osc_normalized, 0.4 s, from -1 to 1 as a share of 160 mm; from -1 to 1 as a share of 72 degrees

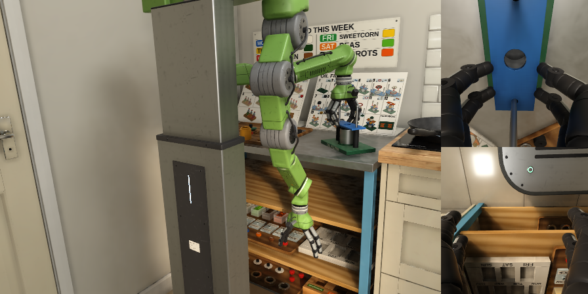R 211 -181 514, 0 0 -100, 0 100 0, 126, tips 18 -74 147, 18 74 147, -18 74 147, -18 -74 147. L 471 -239 960, 1 -2 -100, -76 64 -2, 52, tips 19 34 146, 18 -34 146, -18 -33 146, -18 35 146. Base. Camera -904 -747 1247, 74 62 -25, 63 -77 -6

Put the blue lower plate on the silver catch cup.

[0.000, 0.000, 0.000, 0.000, 0.000, 0.000, -1.00, 0.000, 0.000, 0.000, 0.000, 0.000, 0.000, 0.000, 0.000, 0.000, 0.000, 0.000, 0.000, 0.000, 0.000, 0.000, 0.000, 0.000, 0.000, -0.08, 0.001, 0.190, 0.040, 0.000, -0.253, 0.065, 0.000, -0.250, 0.054, 0.000, 0.243, 0.054, 0.000, 0.000, 0.000]
